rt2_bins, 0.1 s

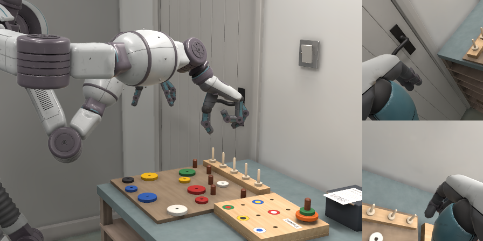R 790 -256 213, -1 0 -100, 99 13 -1, 36, tips 22 16 148, 25 91 136, 8 54 93. L 561 217 207, 0 0 -100, -100 0 0, 119, tips 21 13 152, 30 -130 154, 6 -130 154. Base. Camera 634 -1710 571, 2 97 -22, 100 -2 0

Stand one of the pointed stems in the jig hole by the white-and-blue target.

0 137 129 119 128 128 131 207 128 130 126 128 125 128 128 128 128 128 128 128 128 128 128 0 128 128 128 128 128 128 128 128 128 128 128 128
